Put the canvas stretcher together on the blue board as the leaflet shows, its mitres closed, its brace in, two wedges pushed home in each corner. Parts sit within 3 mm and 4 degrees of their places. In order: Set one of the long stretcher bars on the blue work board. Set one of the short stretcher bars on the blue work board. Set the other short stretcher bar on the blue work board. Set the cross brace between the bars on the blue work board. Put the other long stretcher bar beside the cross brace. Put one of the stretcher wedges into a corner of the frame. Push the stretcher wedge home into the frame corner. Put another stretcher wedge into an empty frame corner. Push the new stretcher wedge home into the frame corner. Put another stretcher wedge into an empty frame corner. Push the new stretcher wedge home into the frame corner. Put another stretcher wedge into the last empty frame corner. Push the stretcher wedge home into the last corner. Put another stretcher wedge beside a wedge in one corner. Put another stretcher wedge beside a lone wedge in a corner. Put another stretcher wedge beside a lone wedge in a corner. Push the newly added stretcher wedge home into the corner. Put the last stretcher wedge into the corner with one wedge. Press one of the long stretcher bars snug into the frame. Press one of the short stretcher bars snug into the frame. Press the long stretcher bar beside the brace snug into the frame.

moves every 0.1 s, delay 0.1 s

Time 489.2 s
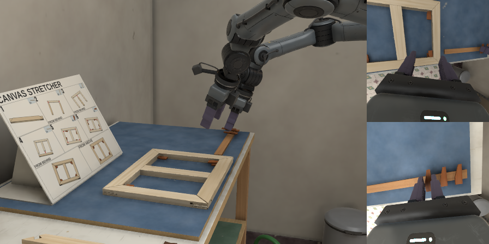C514 R543601633466594506528503596019e633513653 L520577549480586547547467582059e559492451

R489471480481500506500 L506502533531502482500e501534483
R484479470473500509500 L506502531530503481495
R481485466469501510500 L505501530530503481500
R481488466468500510500e513521506 L505501530530503481495
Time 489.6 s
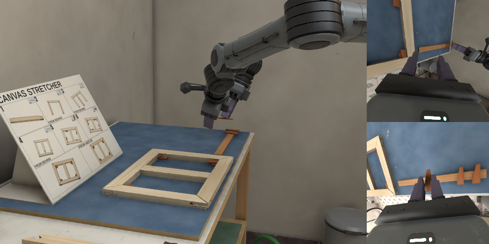C514 R536591622455586474526540588019e639516657 L522578564503560580534424555049e558508447

R482489467468500510500 L505500529530504481500
R482488468468500510500 L505499528529504481495
R482488468467499510500 L505500524526504482500
R482488468467498509500 L504500520523504485495
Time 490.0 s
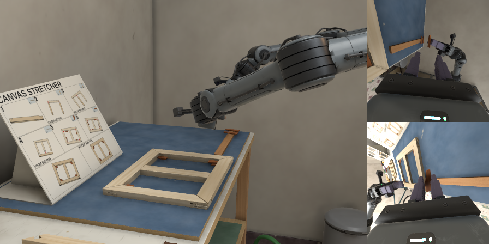C514 R529586609446561443518575563019e641525657 L524577574519524595513403522039e558524452

R483487469468498509500 L502500513517503490500
R484487471469498508500 L501500508510501494500
R486489474472498507500 L500500503505500497500
R488491478476498506500
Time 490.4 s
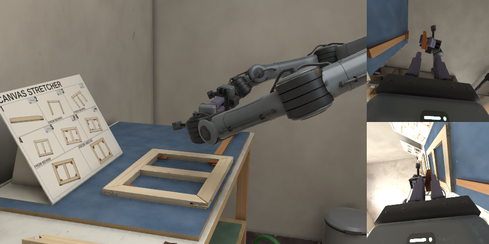C514 R521579595443517419505598518019e637543647 L524577579524500597500400500034e561541460

R492494485483498504500
R495496492490499503500 L501500501500500500497
R498498497 L501500501500500500497
hold
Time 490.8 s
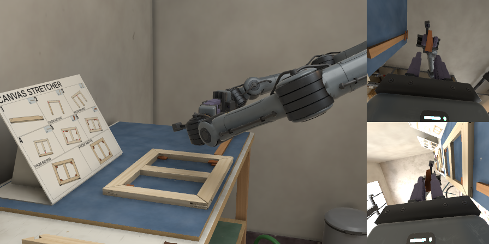C514 R519577591445500417500600500019e634548641 L525577580524500597500400500034e561541460

hold
R500500500499500500500
hold
R500501500500500500500
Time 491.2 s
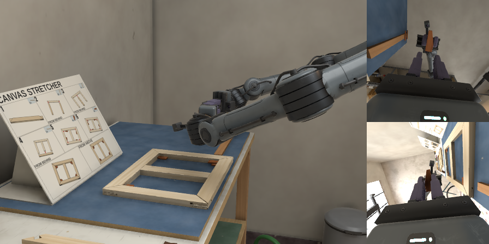C514 R519577591444499417500600499019e634549641 L525577579524500597500400500031e561541460

hold
hold
hold
L502500509
L504500517499500500500
